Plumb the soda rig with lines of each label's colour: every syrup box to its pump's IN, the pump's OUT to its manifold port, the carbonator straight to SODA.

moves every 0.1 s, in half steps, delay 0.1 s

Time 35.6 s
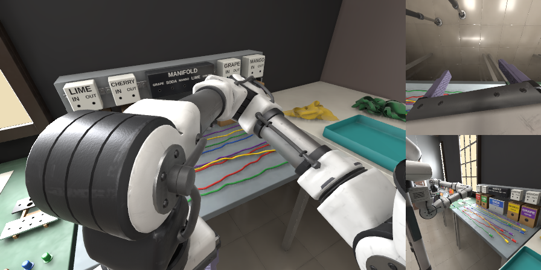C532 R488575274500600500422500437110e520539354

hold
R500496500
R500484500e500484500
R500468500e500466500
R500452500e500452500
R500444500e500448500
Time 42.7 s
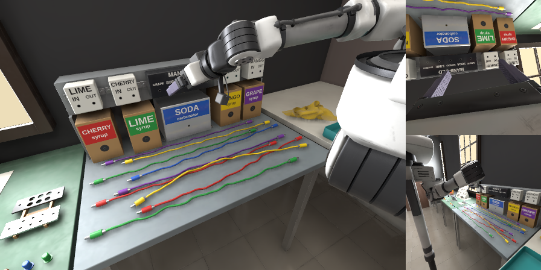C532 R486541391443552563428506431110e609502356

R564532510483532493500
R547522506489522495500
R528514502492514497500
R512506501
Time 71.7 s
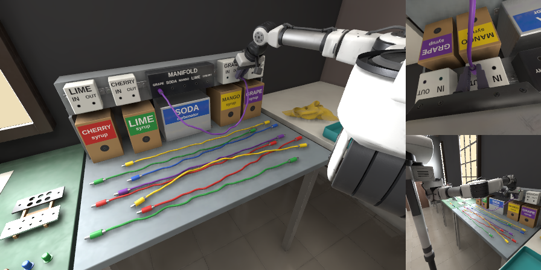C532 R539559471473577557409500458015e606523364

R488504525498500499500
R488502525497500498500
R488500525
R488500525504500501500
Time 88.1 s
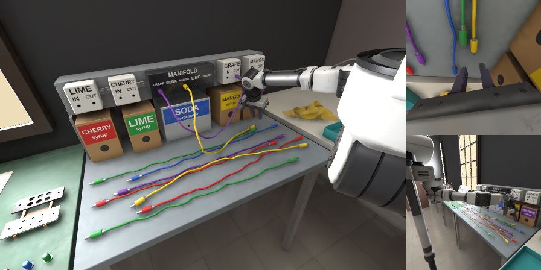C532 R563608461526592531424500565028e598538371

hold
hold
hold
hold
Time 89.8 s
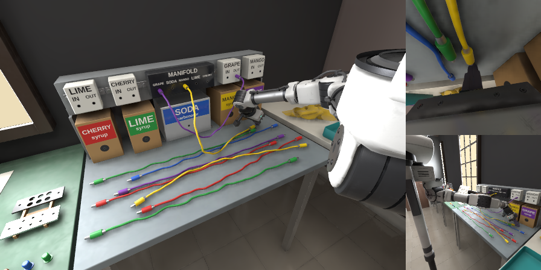C532 R567621467548577543433500574000e590545374

hold
hold
hold
hold
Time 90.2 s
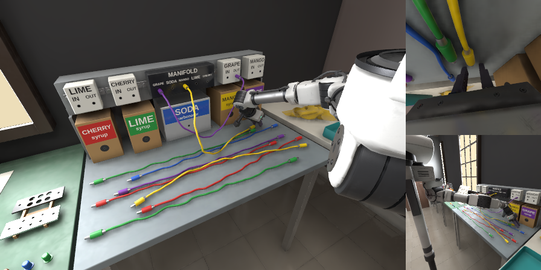C532 R567621467548577543433500574026e590545374

R485500490
R471500478
R461500471
R463500470e495494504
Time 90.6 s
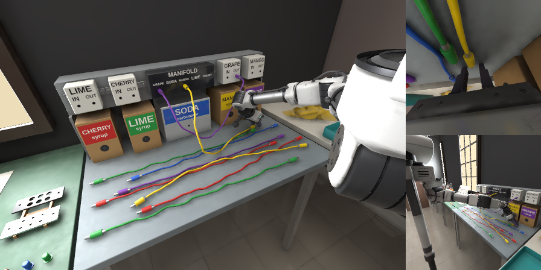C532 R565621465548577543433500574026e590545374

R466504472
R471506478
R483506486
hold
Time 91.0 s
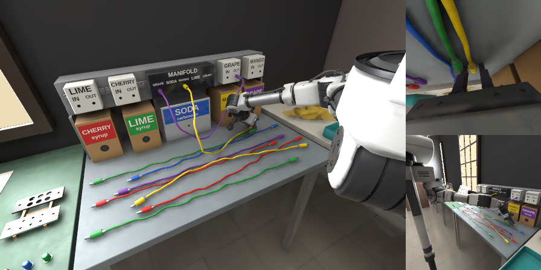C532 R558621459548576543433500574026e589545375

hold
R500504500500500500474
hold
hold
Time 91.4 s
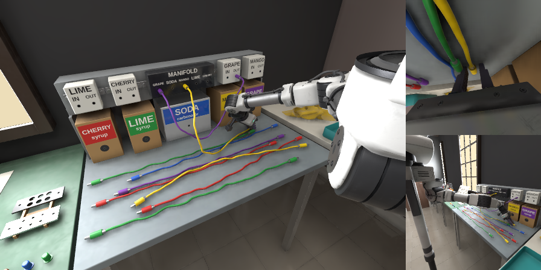C532 R557621459548576543433500574026e589545375

hold
R501504498
hold
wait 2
R506468487
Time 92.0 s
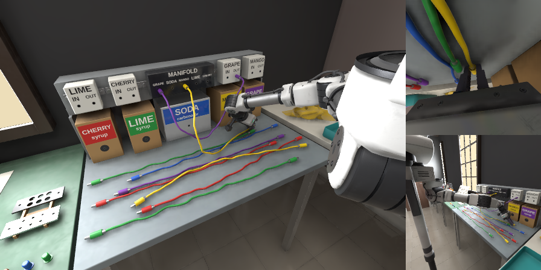C532 R557621459548576544433500574014e589545375

R516436470e540458484
R533436438e569452467
R547468403e583464453
R557492381
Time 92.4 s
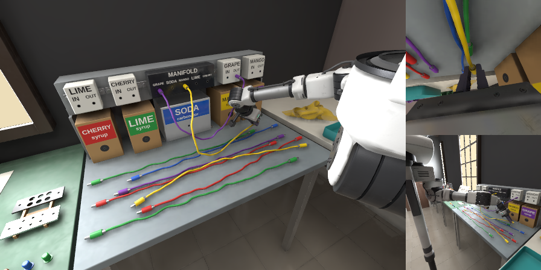C532 R560612453547576544433500574014e596539372

R561492379500498500500e593474431
R560482398499488502500e586466423
R552464431497474501500e579450420
R535438495498454499500e562436426
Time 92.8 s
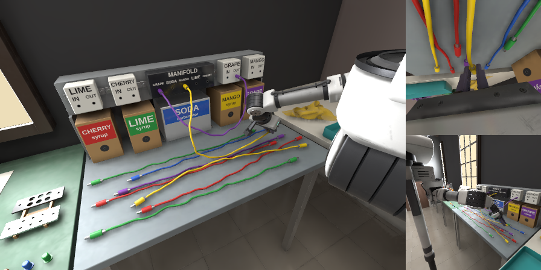C532 R572609428545577547429499570014e615533358

R519410554498436499500e543422437
R510398589498428499500e530426445
R505396595499426502500e519438455
R502400593499426502500e508446467
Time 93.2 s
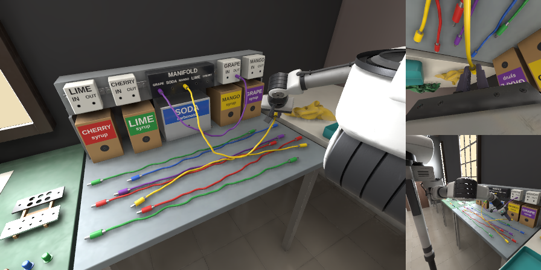C532 R576591438522577560406501533014e624520346

R501402588499428502500e501460481
R500406585502434501500e497482498
R499410584502438501500
R495426581502444501500
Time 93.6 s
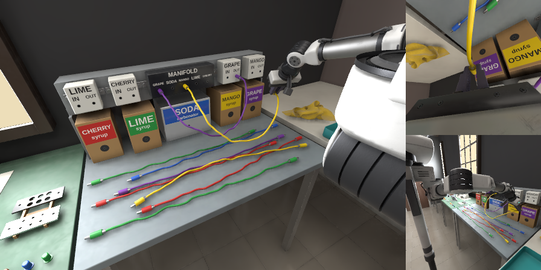C532 R576571456491577563401500487014e625511341

R491442581502452501500
R485466575500466500500
R481490567e454526561
R484504548501496498500e465510541
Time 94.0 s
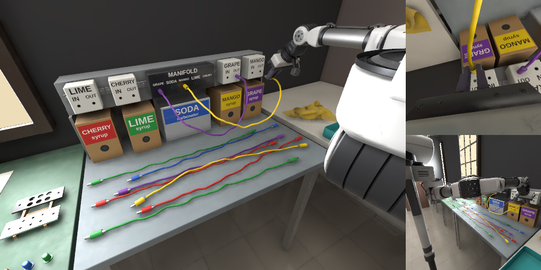C532 R574561472473577558409499459014e620519351

R493506524e482502519
Re495500507
hold
R498500499
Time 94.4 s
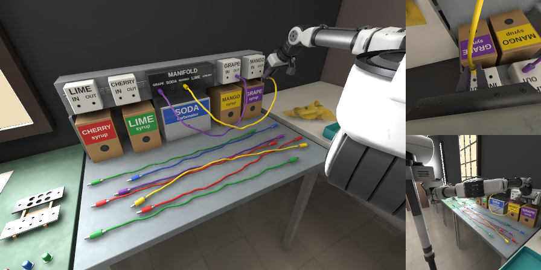C532 R573562476473577559409500458014e615520356

hold
hold
hold
hold
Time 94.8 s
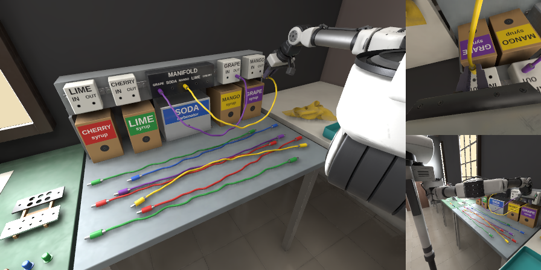C532 R573562476473577559409500459014e615520356

hold
hold
hold
hold
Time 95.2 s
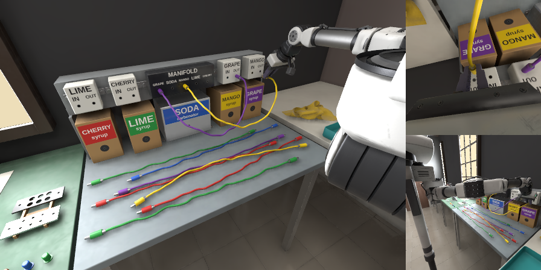C532 R573562476473577559409500459014e615520356

hold
R503488514
R504478529
R498480535
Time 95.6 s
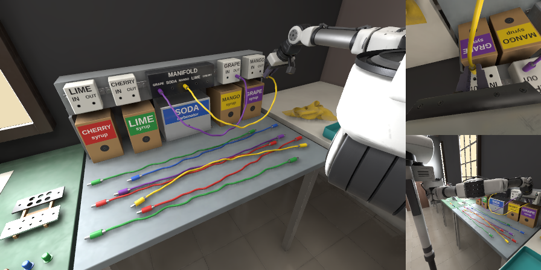C532 R573560478473577559409500458014e615520357

R492492529
R490498525
R490500522
R492500516
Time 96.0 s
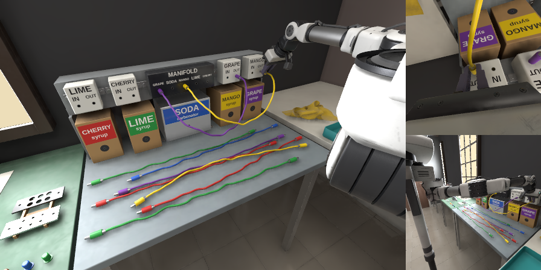C532 R572559484473577558409500458014e609521362

hold
hold
hold
hold
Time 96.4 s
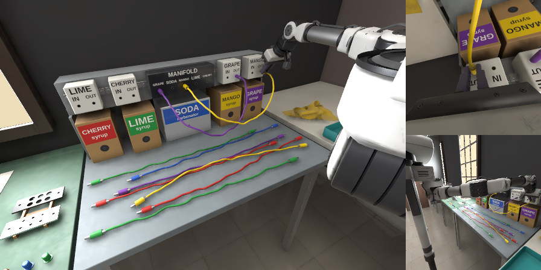C532 R572559485474577558409500459014e607521364

hold
R494502513
R491502520
R486504527e474502521
R486504531e471500524
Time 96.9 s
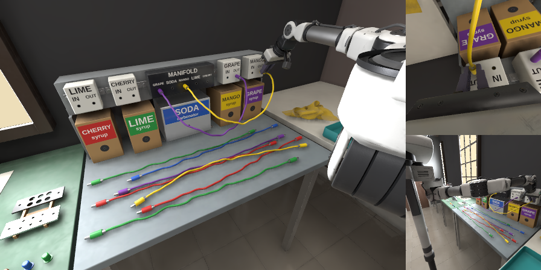C532 R572559485474578557409500458014e606522365

R488502525498500499500
R488498525497500498500
hold
hold
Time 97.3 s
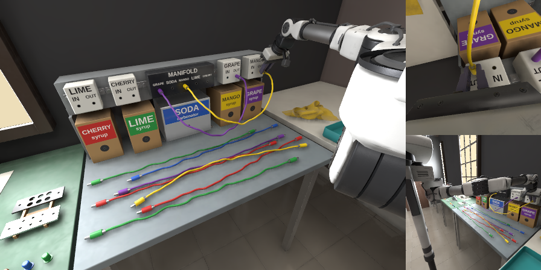C532 R571559486475581553409499458014e601521368

hold
hold
hold
R494498513514502505500
R500500500517502507500
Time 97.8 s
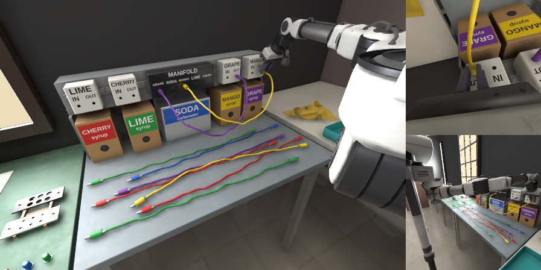C532 R571559486475582552409499458014e600520368

R499500497515502506500
hold
R498500499502500501500
hold
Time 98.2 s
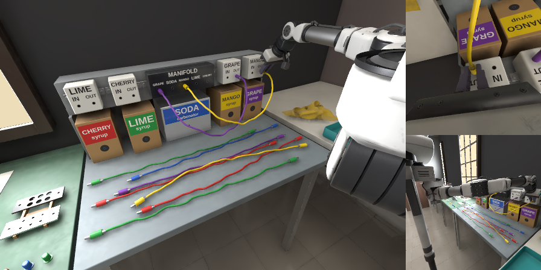C532 R571559486474577558409500459014e606521365

hold
R501500498500500500515
hold
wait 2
R501498498
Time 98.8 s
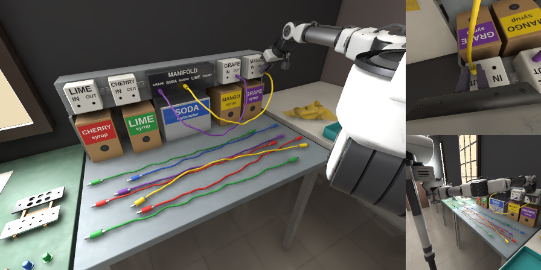C532 R571559486474577559409500459022e606521364

hold
hold
hold
R509476480
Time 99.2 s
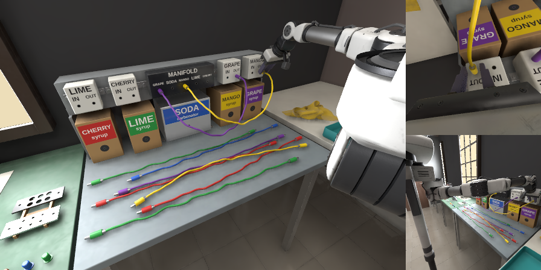C532 R571559486474577559409500459029e606521364

R518456456500506500500e537462460
R529464430498522499500e553440437
R529496411496536499500e555436426
R529534397491548499500e551442421
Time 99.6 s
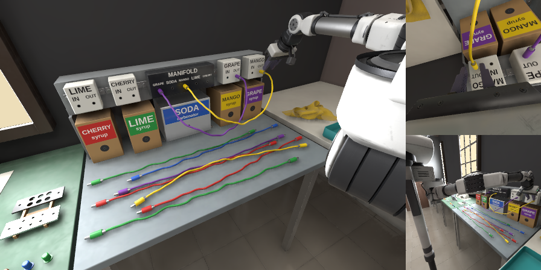C532 R574553478477577560407500464029e613515357

R530554389491554499500e546464429
R526566387491558499500e541494443
R521570388490558500500e532504457
R512578394489560502500
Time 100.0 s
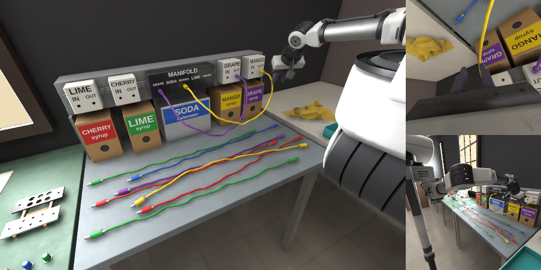C532 R580564454502580559400500504029e623507343

R504588401487560501500
R492598412486558503500
R481606422487552505500e489526531
R470610434487544508500e486540539
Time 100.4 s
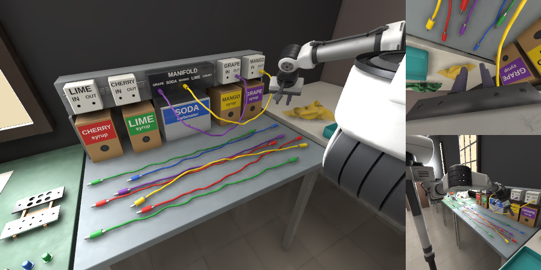C532 R580582435522585547410500543029e625509341

R464610446487536508500e486552541
R454596483487524508500e471558557
R445576523491516506500
R443548563495508504500
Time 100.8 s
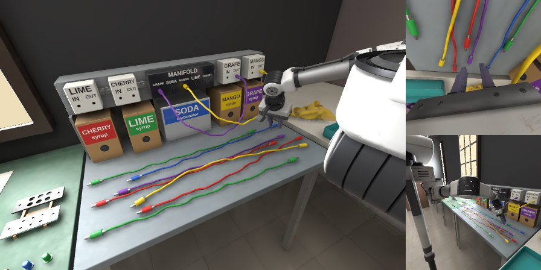C532 R572602427526590534421500562029e621518349

R444528585496502502500e435540570
R446510601e423528571
R451502597e424520562
R468500565502500501500
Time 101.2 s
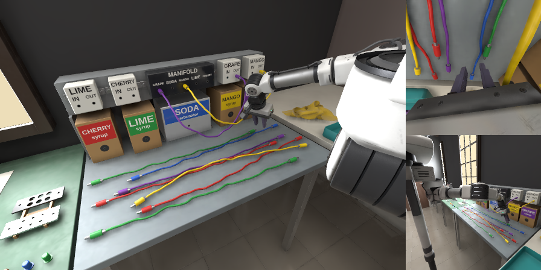C532 R561608444526591531423501563029e608526364

hold
hold
hold
hold
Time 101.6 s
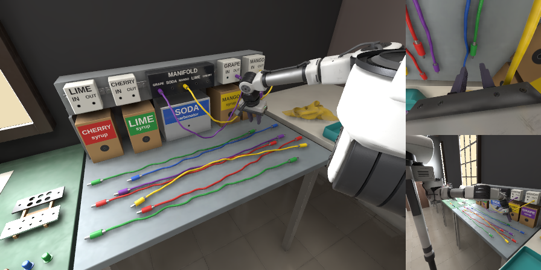C532 R558608450526591532423500563029e601528369

hold
hold
hold
hold
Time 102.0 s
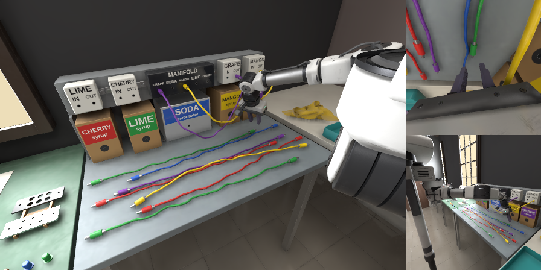C532 R558608450526591532423500563029e602528368

R518516517513510487482
R535534531527518475471
R536546532531518473500
R527544524525514478500
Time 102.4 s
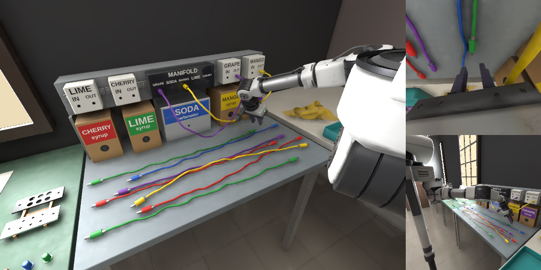C532 R563612454538584539428500569028e599530370

R517540514515510486500e475526515
R508538506505504493523e483518510
R500526500501500498500
hold
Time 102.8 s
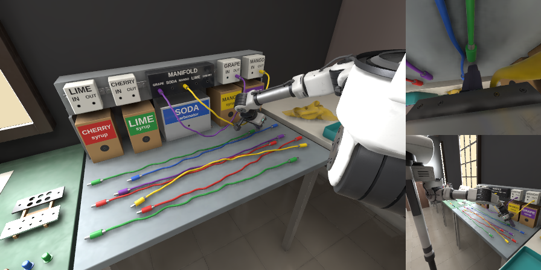C532 R566620456547577544431500573000e594535373

hold
hold
hold
hold
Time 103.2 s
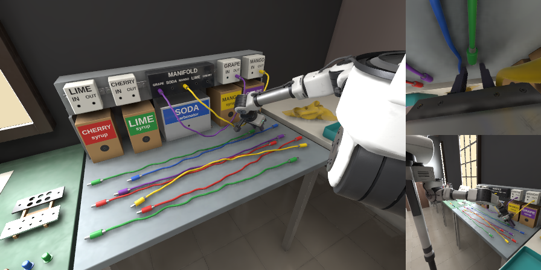C532 R566621456547577544431500573029e594536373

hold
R487500491
R472500481
R460500473
R458502473
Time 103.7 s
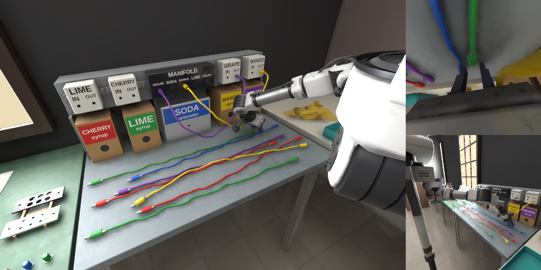C532 R563620454547577544431500573029e594536373

R461504478e480498511
R466508482
R482506488
hold
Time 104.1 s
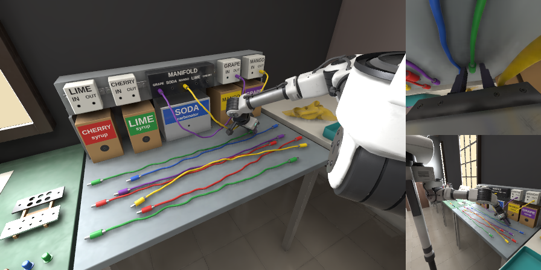C532 R556621450547577544432499573029e591536374

hold
R498504499500500500471
hold
hold
hold
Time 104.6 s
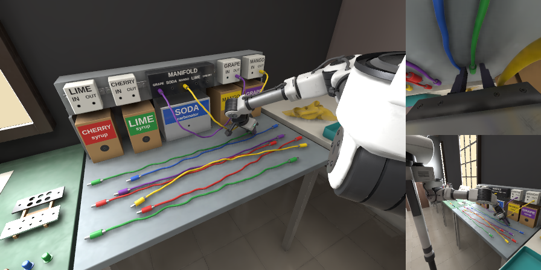C532 R555621449547576544432500573022e591536375

hold
hold
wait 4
R503468492
R511436476
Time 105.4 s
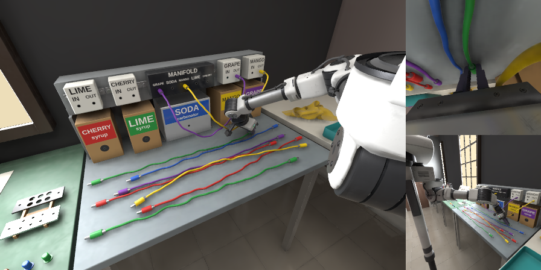C532 R555621449547577544432500573014e591536375

R531438441e553444468
R545468405e569454455
R555490385e575466447
R553492379498500499500e577472441
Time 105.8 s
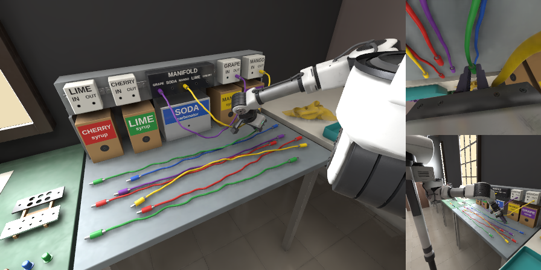C532 R561611435546576545431499573014e601527369

R543480384498494499500e565462440
R524462398498486499500e555450441
R485432434498472499500e529434454
R447404468498462499500e511424466
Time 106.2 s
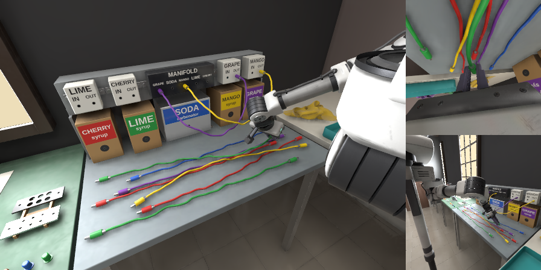C532 R568605413543576548426500568014e614519357

R418390492500454500500e504448476
R408392503500450500500e508476481
R402402516500448500500e506506495
R396408528500448500500e492500509
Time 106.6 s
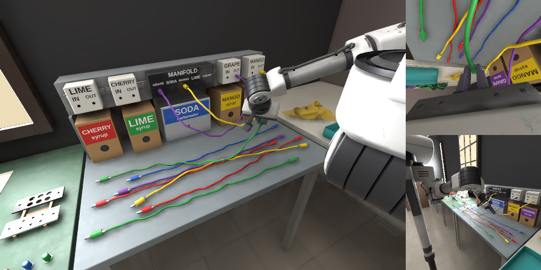C532 R552584411526576559409500541014e616509351

R388418537500448500500e476488520
R383426544500446500500e465478527
R377440545500444500500e460488533
R375450548499444502500e454496539
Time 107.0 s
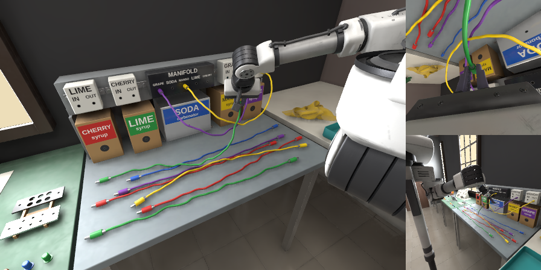C532 R529568419504577564400501505014e612507355

R374462550499444502500e451508544
R380472551499448502500e448514544
R398488554502456501500e449520543
R419500558502468501500e451522539
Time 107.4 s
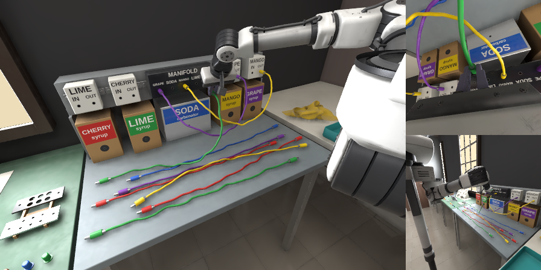C532 R504560429480577561405500468014e602507363

R448508559500482500500e457522534
R472512556e466518525
R490510536
hold
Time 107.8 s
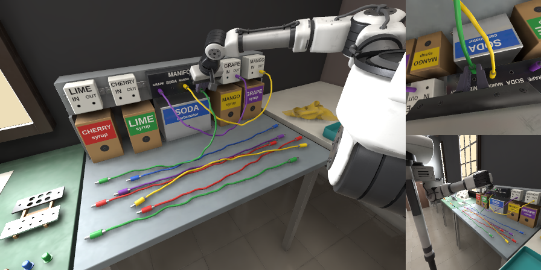C532 R494562440473577558409500458014e593511370

hold
hold
hold
R501490516
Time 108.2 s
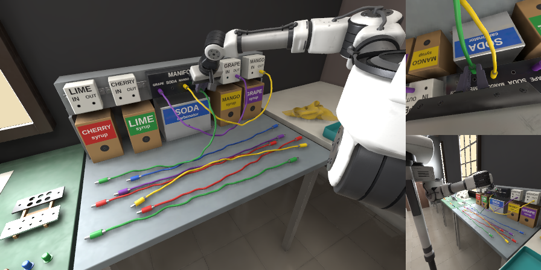C532 R494562441473577558409500458014e592512371

R502478528
R499480533
R494492527
R489500524
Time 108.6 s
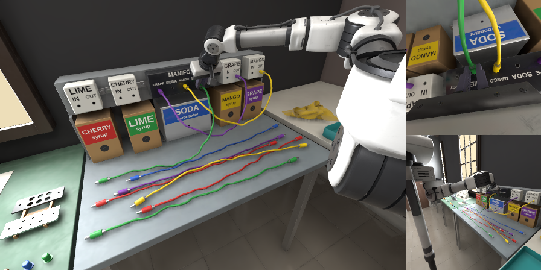C532 R495559446473577558409500458014e591512371

R487502523
R494500515
hold
R497502508
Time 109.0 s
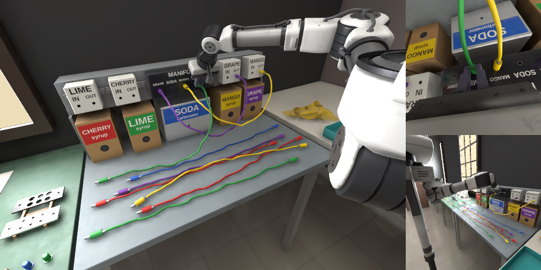C532 R493559449473577558409500458014e588513373

hold
hold
R495502514
R490504522e487500505
R488504528
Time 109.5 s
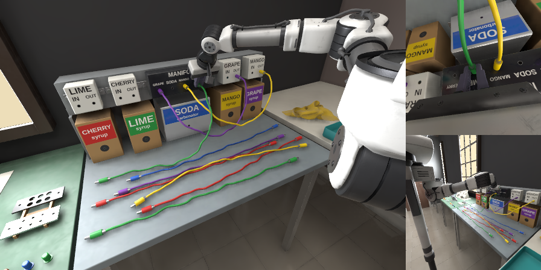C532 R493559449474577557409500458014e587513373

R486506534
R486504534500500500500
R487502533497500501500
R488500528498500499500
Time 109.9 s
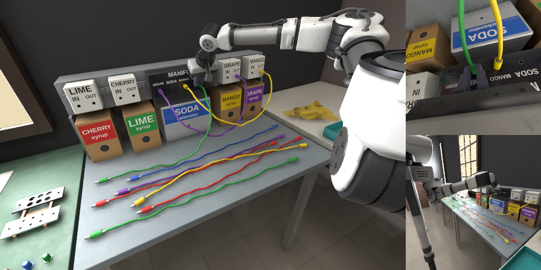C532 R492559450475579556409500458014e585513374

hold
hold
hold
R495500514513500506500
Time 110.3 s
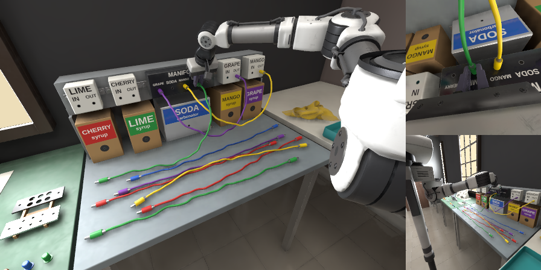C532 R492559450476582552409500458014e583512375

R502500501516500508500
R502498497514500507500
hold
hold
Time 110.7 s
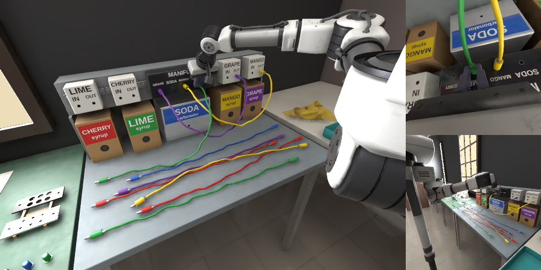C532 R492559450473577558409500458014e587513374

hold
R501496498502500501514
hold
hold
hold
